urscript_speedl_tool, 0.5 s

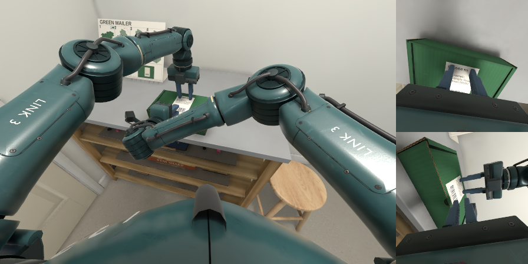R -81 326 411, 28 25 93, 7 -97 24, 13. L -53 346 531, 0 100 1, 96 0 -27, 36. Base. Head 3 47. Camera 435, 0 73 68, 100 0 0

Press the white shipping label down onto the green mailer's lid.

speedl(in_tool([-0.195, 0.102, -0.047, 0.01, 0.01, 0.00]), a=5) # right
rq_move(82) # right
speedl(in_tool([-0.006, -0.001, -0.033, 0.00, 0.00, 0.00]), a=5) # left
rq_move(171) # left
set_base([0.000, 0.000, 0.000])
set_head([0.00, 0.00])
